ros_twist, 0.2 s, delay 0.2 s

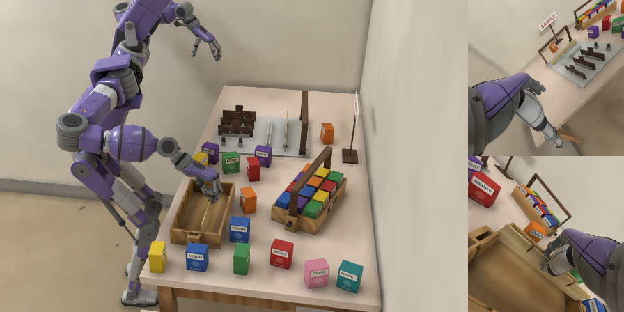R 371 -520 77, 15 -19 -97, 97 -14 18, 0, tips 16 44 123, 24 57 126, 2 57 127, -10 40 66. L 343 362 225, 0 0 -100, -92 39 0, 96, tips 15 12 123, 21 -106 124, 4 -106 125, -13 -107 122. Base. Camera 403 -1852 1064, 3 85 -53, 100 -3 0

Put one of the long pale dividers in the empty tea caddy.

right_twist: {linear: {x: 0.001, y: 0.001, z: -0.022}, angular: {x: 0.00, y: 0.00, z: 0.00}}
right_gripper: {position: 0.000}
right_thumb: {thumb_x: 0.000, thumb_y: 0.000, thumb_z: 0.000}
right_index: {index_x: 0.000, index_y: 0.000, index_z: 0.000}
right_middle: {middle_x: 0.000, middle_y: 0.000, middle_z: 0.000}
right_ring: {ring_x: 0.000, ring_y: 0.000, ring_z: 0.000}
left_twist: {linear: {x: 0.000, y: 0.000, z: 0.000}, angular: {x: 0.00, y: 0.00, z: 0.00}}
left_gripper: {position: 0.096}
left_thumb: {thumb_x: 0.000, thumb_y: 0.000, thumb_z: 0.000}
left_index: {index_x: 0.000, index_y: 0.000, index_z: 0.000}
left_middle: {middle_x: 0.000, middle_y: 0.000, middle_z: 0.000}
left_ring: {ring_x: 0.000, ring_y: 0.000, ring_z: 0.000}
cmd_vel: {linear: {x: 0.000, y: 0.000}, angular: {z: 0.00}}
